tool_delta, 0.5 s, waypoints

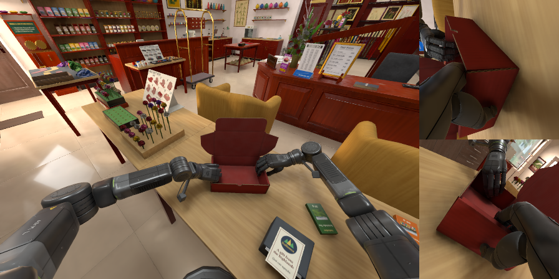R 256 559 406, -37 93 2, -93 -37 3, 14, tips 15 38 123, 20 68 126, 4 68 126, -13 69 121, -28 71 109. L 10 572 411, 8 78 62, -98 -4 18, 4, tips 12 -38 124, 18 -57 124, 4 -56 123, -12 -54 120, -27 -55 109. Base. Head 2 38. Camera 1399, 0 64 77, 100 0 0

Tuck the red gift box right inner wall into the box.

R499507505528500500516t500486501i500502499m500502499r501503500l500501500 L502502501500500500496t504475489i502518492m500507497r501505497l500499500 B500500500
